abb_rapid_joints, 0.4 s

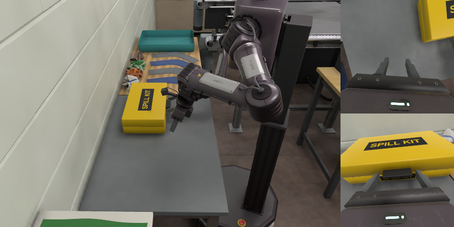R joints 35 23 -114 88 58 -38 48, 433 32 62, 84 34 -41, 37 -93 0, 102. L joints 113 123 -133 144 -67 -35 112, 273 344 191, 31 4 -95, 13 -99 0, 47. Torso joints 851. Base. Camera -88 1172 905, 34 -74 -59, -91 -41 -2
T_ROB_R: MoveAbsJ [35.1,22.9,-113.9,88.2,58.3,-37.8,47.8], vmax, fine, tool0;
T_ROB_R: g_MoveTo 101.9;
T_ROB_L: MoveAbsJ [112.9,123.4,-133.4,144.1,-67.0,-34.9,111.9], vmax, fine, tool0;
T_ROB_L: g_MoveTo 46.9;
Set_torso [851.4];
Set_base [0.0,0.0,0.0];

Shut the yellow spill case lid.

T_ROB_R: MoveAbsJ [34.8,23.6,-114.4,89.9,60.0,-37.8,46.2], vmax, fine, tool0;
T_ROB_R: g_MoveTo 102.0;
T_ROB_L: MoveAbsJ [112.8,123.5,-133.4,144.1,-67.0,-34.9,111.9], vmax, fine, tool0;
